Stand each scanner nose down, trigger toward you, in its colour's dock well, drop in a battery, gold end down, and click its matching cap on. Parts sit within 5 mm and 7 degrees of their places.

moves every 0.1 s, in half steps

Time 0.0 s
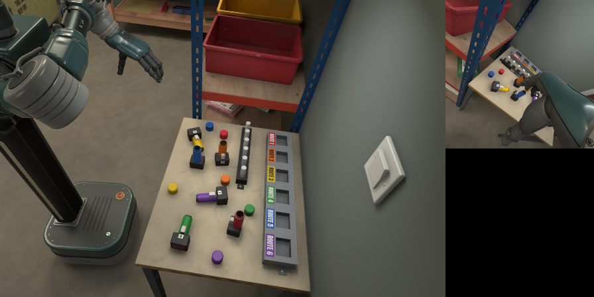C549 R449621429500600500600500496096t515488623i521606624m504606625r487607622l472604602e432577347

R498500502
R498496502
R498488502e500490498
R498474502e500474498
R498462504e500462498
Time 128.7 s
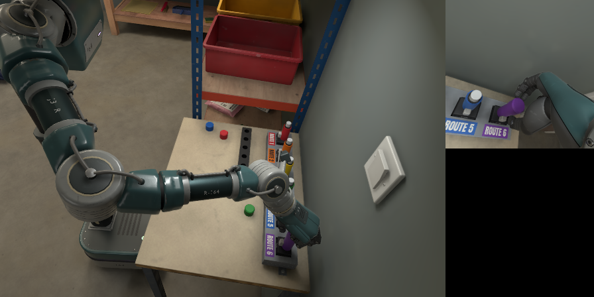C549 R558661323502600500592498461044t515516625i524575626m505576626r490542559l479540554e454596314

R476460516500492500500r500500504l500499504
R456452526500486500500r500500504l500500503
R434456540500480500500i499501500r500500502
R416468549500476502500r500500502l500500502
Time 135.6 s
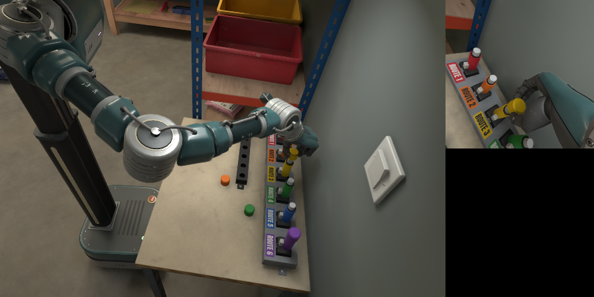C549 R567655385501600500593499537023t516526624i524565625m506564625r490543556l478542551e475594333

R496500502
hold
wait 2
R498502504498500500500
R498508504
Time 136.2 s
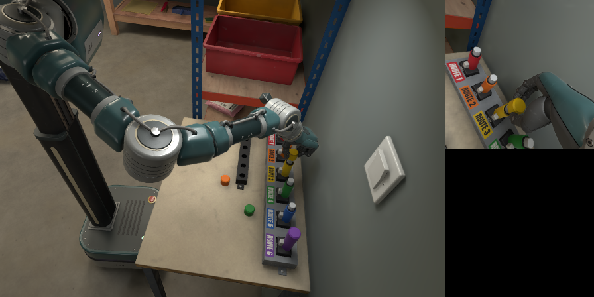C549 R567656385501600500593499537023t516526624i524565625m506564625r490543556l478542551e475594333

R498514504
R498520502498500498500
R496522502
R496522504
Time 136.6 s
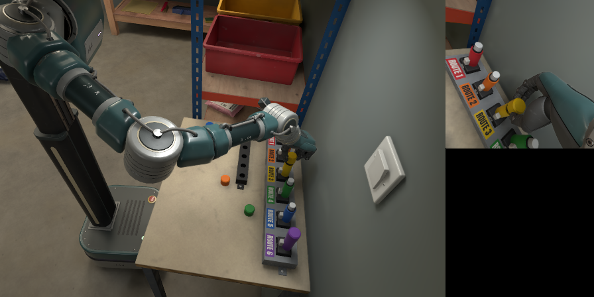C549 R567660385501600499593499537023t516526624i524565625m506564625r490543556l478542551e475596334

R498516504
R498510502
hold
hold
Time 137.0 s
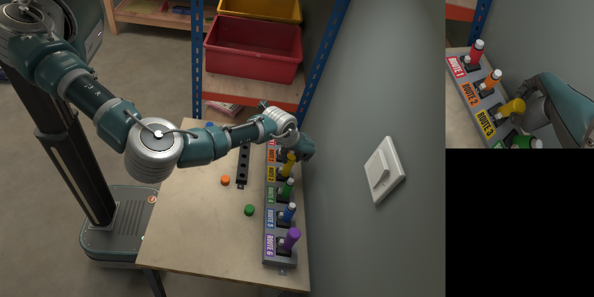C549 R567662385502600499593499537023t516526624i524565625m506564625r490543556l478542551e475597334

hold
R498508502t502522493i498489497m499489495
R498516502t503532488i498485495m499484493
R496524502t503533488i498484495
R496532502t503533487
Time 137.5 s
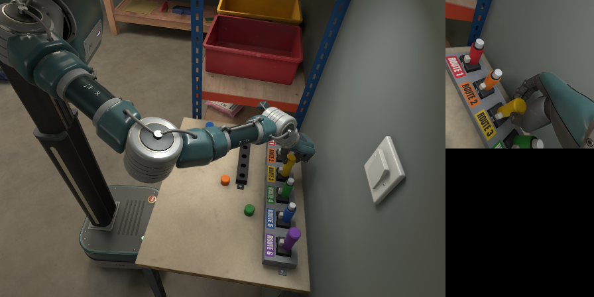C549 R567663385502600499593498537022t515526624i524564625m506564625r490543556l478542551e475598335

R496542502
R496550502
R496552500
hold
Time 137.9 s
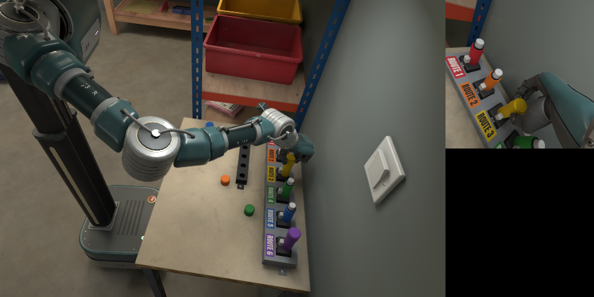C549 R568663385503600500593497537022t515526624i524562624m506563624r490543556l478542551e475599336

R496546500
R494538500
R494524500
R496508500
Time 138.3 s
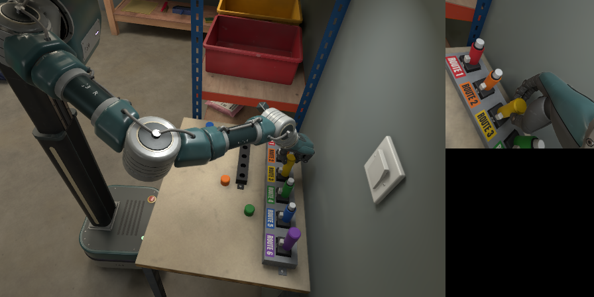C549 R568663385502600499593498537022t515526624i524563625m506563624r490543556l478542551e476598336

R496498502
R496490502e500490494
R496488502e500488494
hold
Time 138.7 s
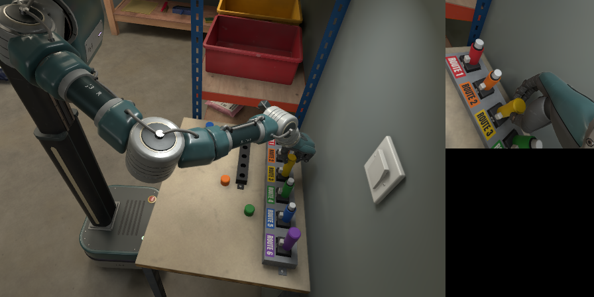C549 R568662385501600499593500537022t515527624i524564625m506564625r490543556l478542551e476597334

Rm499483492
hold
hold
hold
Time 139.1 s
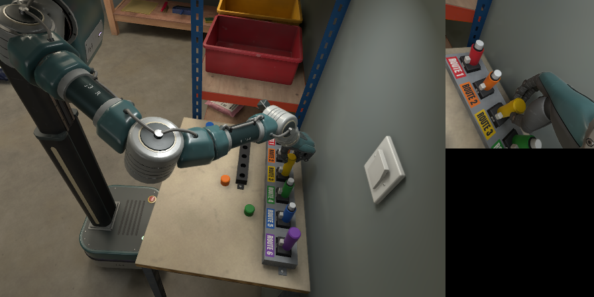C549 R567661385501600499593499537022t515527624i524564625m505564625r490543556l478542551e475596334

R498500502t502526491i497487495m500487494
Rt501510498i499495499m500495498
R496502504t500499500i500501500m500501500
Rt500499500i501501500
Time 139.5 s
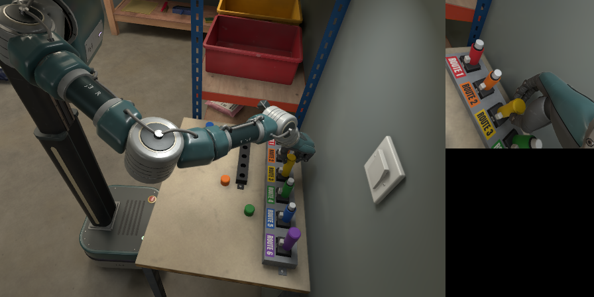C549 R567662385501600499593499537026t515524624i524565625m505565625r490543556l478542551e475597334

Rt500499500i500502500m500502500
Rt500499500i500502500m500502500
R498494502t500496500i500505500m500505500r500500501l500500501
R498490502t500492500i500510500m501510500r500498504l500499503
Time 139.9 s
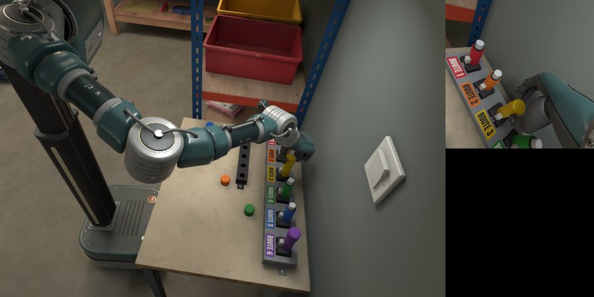C549 R567661385502600499593499537032t515522624i524569625m505569625r490543556l478542551e475597334

R492478502500496500500t500490500i500512500m501512500r500499503l501497504
R484464500500492500500t500493500r500498506l501498505
R464454500500484500500r500499505l500499503
R440458498500478500500r500500504l500500502
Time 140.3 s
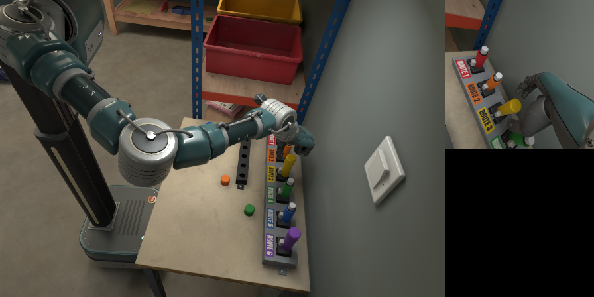C549 R563654385502600499590499545051t515514624i524580625m506579625r490540563l478539556e473594330

R416480497500470500500r500500502l500500502
R402508497500464502500i499500500r500500502
R396538497500462502500e448506454
R400558499502462502500r500500502l501500502e450510462
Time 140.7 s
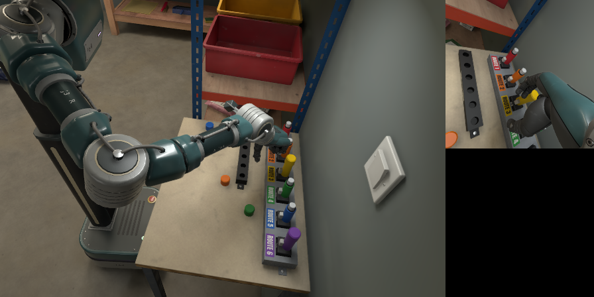C549 R543657384502600499576499565051t515513624i523580625m506579625r490541565l478539558e463593319

R404572499502462502500
R410578499500462502500
R414580499500462502500
R424578499500464500500
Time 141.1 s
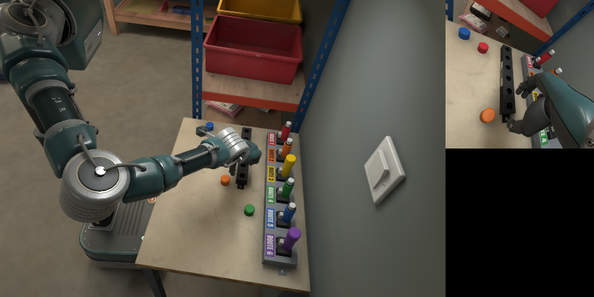C549 R525673384501600500556500583051t515513624i523580625m506579625r490541566l479539559e454597315

R440566500500470500500
R456550500500478500500
R476528500
hold
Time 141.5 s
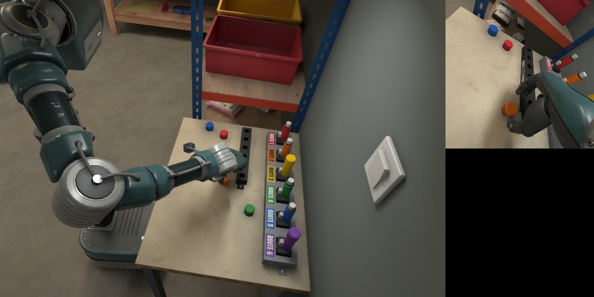C549 R518683383501600500544500590051t515513624i523580625m506579625r490541566l479539559e451602314

hold
hold
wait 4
R498506504t500505500i500495500m500495500
R498518504
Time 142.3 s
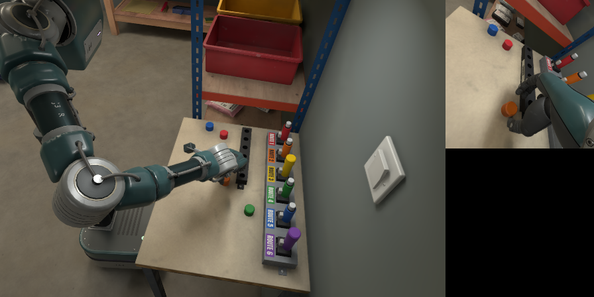C549 R518683383501600500545500590047t515515624i523577625m506577625r490541566l479539559e451602314

R498530502t500505500i500495500m500495500
R498534502t500504500i500495500m500495500
R498528502t500504500i500495500m500495500
R498518502t500504500i500495500m500495500
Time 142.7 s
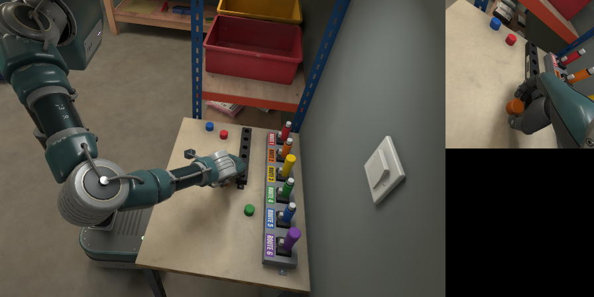C549 R518690383501600500545500590036t515520624i523571625m506571625r490541566l479539559e452605316

Rt500504500i500495500m500495500
Rt500504500i500495500m501495500
Rt500504500i500495500m501495500
Rt500504500i500495500m500495500
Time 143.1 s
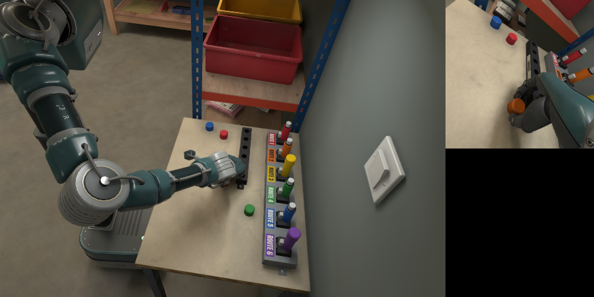C549 R518690383501600500545500590027t515524625i523566626m507565626r490541566l479539559e452606316

Rt499500500i500499500m500497500
R498496502t500507499i500497499m500497499r500500499
R500486504t501515496i499494498m500495497r500500497l500500498e506490498
R504472506500502500500t502521494i499492497m499492496
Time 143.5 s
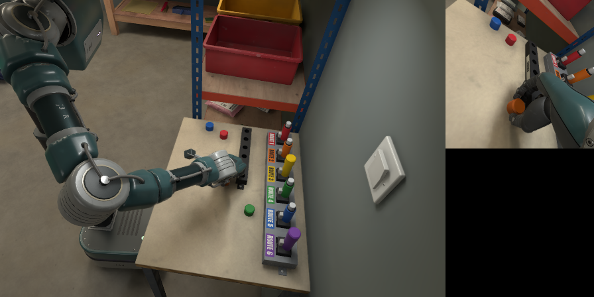C549 R518688383501600500545500590024t515525624i524565625m507564625r490541565l479539558e452605316

R516448510500508500500i499492497r500500497l501500497
R528426514500514500500i499490497m499490496r500500497
R544410520500518500500t501518495l501501497
R556408526500520502500r500500497
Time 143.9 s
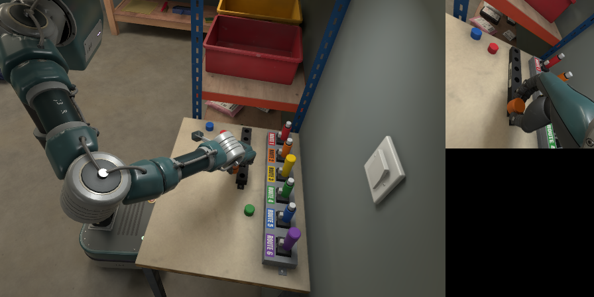C549 R525673386501600500554499584023t515526624i524564625m506564625r490541561l479540555e454600315

R570414534500520502500e546472522
R578422539500522500500r500500497l500500498
R586432541498522500500
R592440543498522500500
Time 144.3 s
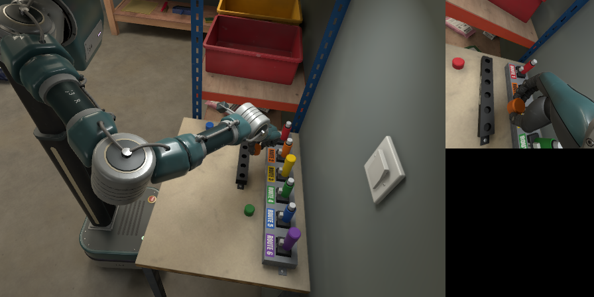C549 R543658394500600500566500575023t515526624i524564625m506564625r491540558l479540553e465595322

R596454545500522498500r499501498l500501498
R598468547500522498500
R592486545500520498500e559494578
R582500541500518500500
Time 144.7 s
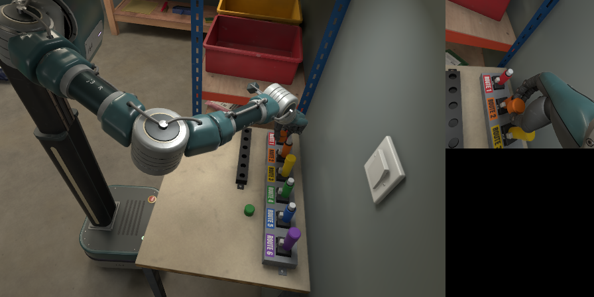C549 R563653402500600500576500565023t515526624i524564625m506564625r490541557l479541551e478593336

R560512528498514498500i498490497m500491497r500501499l500501499
R538514518500510498500
R516510508
hold
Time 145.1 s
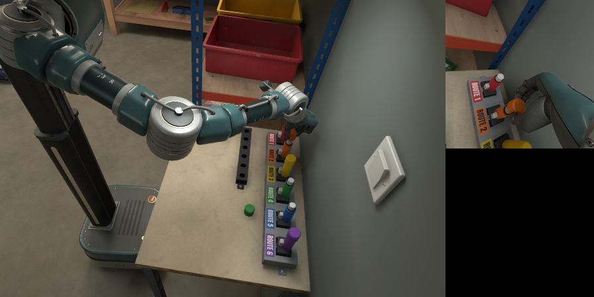C549 R570655405500600501580500560023t515526624i524564625m506564625r490542556l478542551e483594346

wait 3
R498500502
hold
R496500502
hold
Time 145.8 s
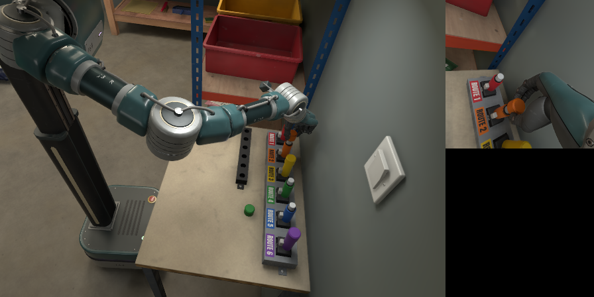C549 R570655405500600501580499560023t515526624i524564625m506564625r490542556l478542551e483594346

hold
hold
R498502502498500498500
R498506502
R496514504498500496500
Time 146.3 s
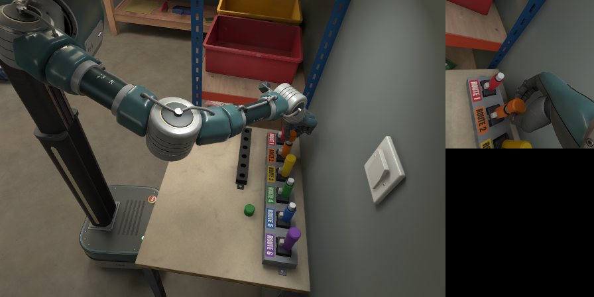C549 R570656405501600500580499560023t515526624i524564625m506564625r490542556l478542551e483595346

R496518504
R496522504
R498520502
R498516502
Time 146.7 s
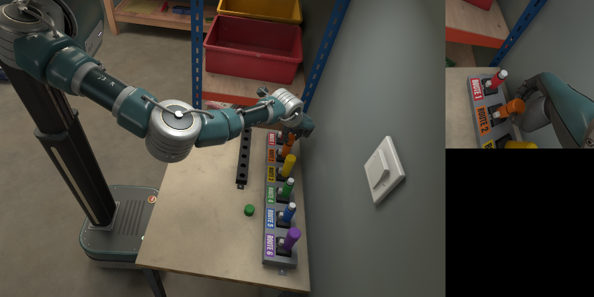C549 R570660405502600499580499560023t515526624i524564625m506564625r490542556l478542551e483597347

R498510502
hold
hold
hold
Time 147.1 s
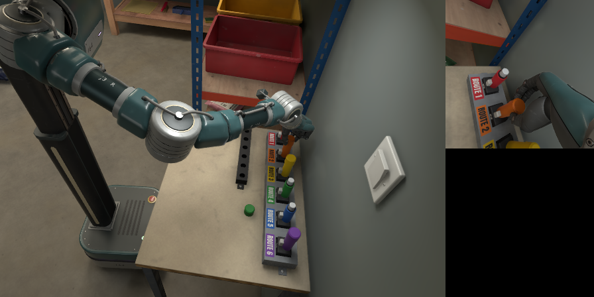C549 R570662405502600499580498560023t515526624i524564625m506564625r490542556l478542551e483598347

R496506502t501522493i498488496m500489495r500501500
R496514502t502531489i497483495m500484493l500500501
R496524502t503532488i497482494
R496532502t503533487
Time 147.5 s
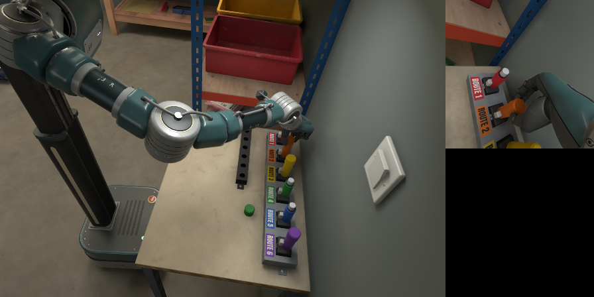C549 R570663405503600500580497560022t515526624i523563625m507563625r490543556l478542551e483598348

R496542502
R496550502
R496552500
hold
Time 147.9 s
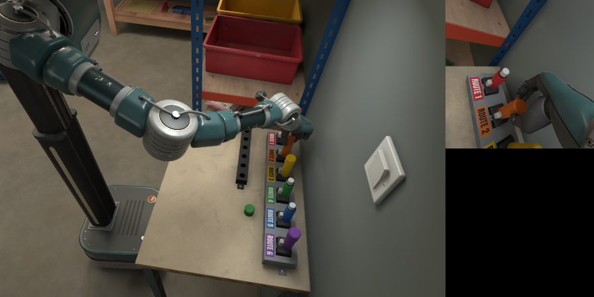C549 R571663406504600500580496560022t514525624i523562625m506562624r490543556l478542551e483599349

R494546498
R494538498
R494524498
R494508500e498494492
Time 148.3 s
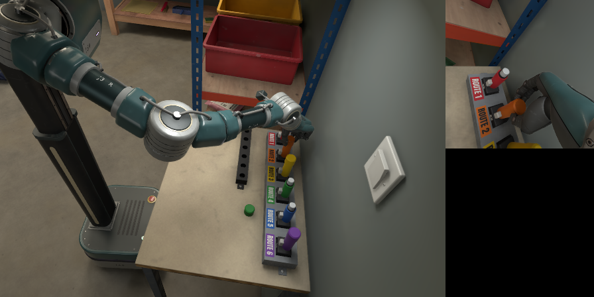C549 R570663406503600500580498560022t514525624i523562625m506563624r490543556l478542551e483599349

R496496500e500488492
R496488500
R494488502
hold
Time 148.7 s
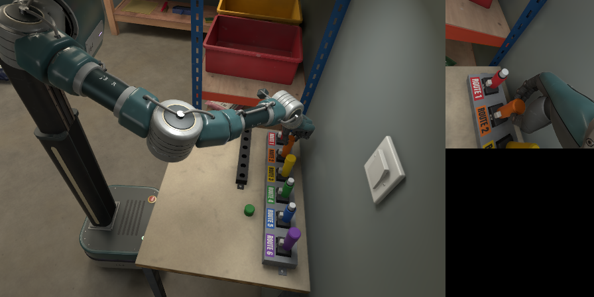C549 R570662406502600499580499560023t514526624i523563625m507563625r490543556l478542551e483597347

hold
hold
hold
R498498502t503527491i499486495m499487494
R496500502t501511498i500495499m500495498
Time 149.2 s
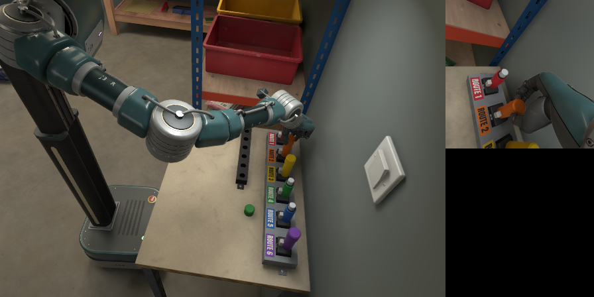C549 R570661405502600499580498560023t515525624i524563625m506563625r490543556l478542551e483597347

R496502502t500499500i500501500m500501500
Rt500499500i499502500
Rt500499500i499502500m500502500
Rt500499500i499502500m500502500
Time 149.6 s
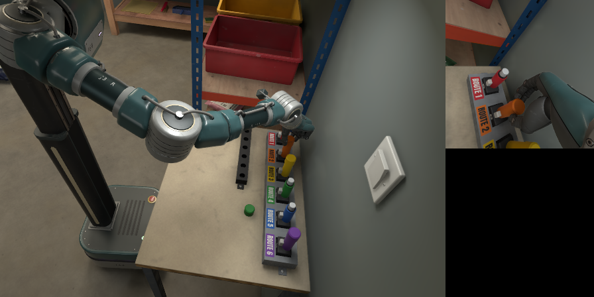C549 R570662405502600499580498560028t515523624i523566625m507566625r490543556l478542551e483597347

Rt500496500i500505500m500506500r500500501l500500501
R496496502t500492500i500512500m500513500r500499502l501498504
R494488504t500491500i500513500m500513500r500498506l501498505
R490478506i500509500r500499504
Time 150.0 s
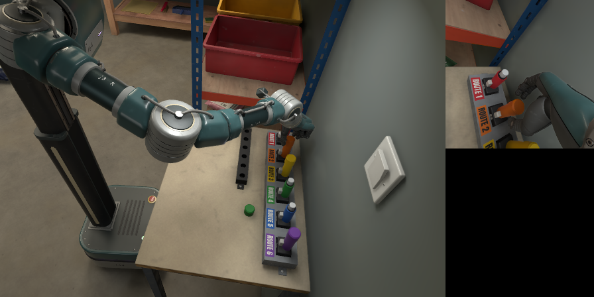C549 R570660406502600499580498560048t514515624i523578626m507578626r490541560l478540555e483597347

R474468516500504500500l500500503
R452468528500510500500i501501500r500498503l500500502
R428482544500512500500r500498504
R412502553500516500500l500500502
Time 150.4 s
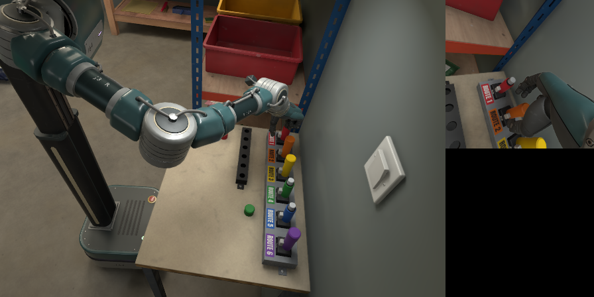C549 R559655412503600499584498554052t514513624i524580626m507580625r490539564l478540558e481594341

R404524557500518502500r500500502
R404540559500518502500r500501501
R406548557500518502500l501499501e490540510
R408554557502518502500e490546518
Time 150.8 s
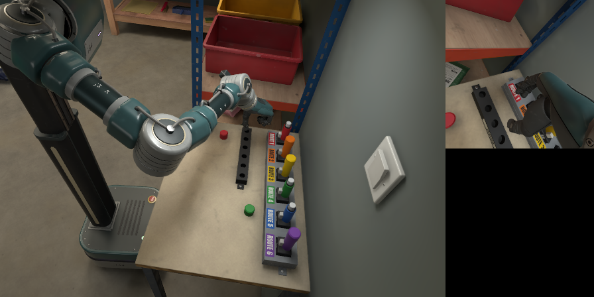C549 R540664424502600499590499543052t514513624i524580626m507580625r490540566l479539560e478601341

R410558553502518502500e488554524
R412564551500518502500e486560530
R422562547500516502500
R432558542500514502500
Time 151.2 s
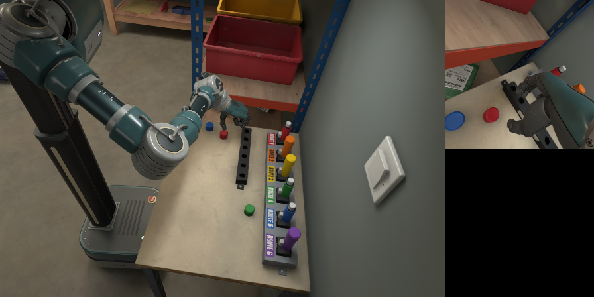C549 R523676434501600500595499532052t514513624i524580626m507580625r490540566l479539560e475613347

R450548530500512502500
R468532520500508500500
R486516508
hold
